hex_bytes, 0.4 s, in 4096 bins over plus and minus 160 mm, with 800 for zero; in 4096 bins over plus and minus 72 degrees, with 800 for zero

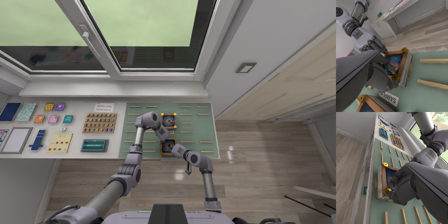R 54 844 19, -4 100 1, -87 -4 48, 0, tips 11 36 122, 21 55 123, 5 44 63, -12 42 56, -28 39 51. L -43 849 122, 3 100 -3, -67 5 74, 7, tips 15 -31 125, 22 -62 125, 5 -44 65, -12 -42 58, -28 -40 52. Base. Head 0 69. Camera 924, 0 93 36, 100 0 0

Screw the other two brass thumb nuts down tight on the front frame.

8037F98018047EE997FF48058457EE7FA7BD7E78007FF80E800800800800800800800800800800800800FFF8007D77F47F58277F18008028108008088197FE80B81D800800800800800
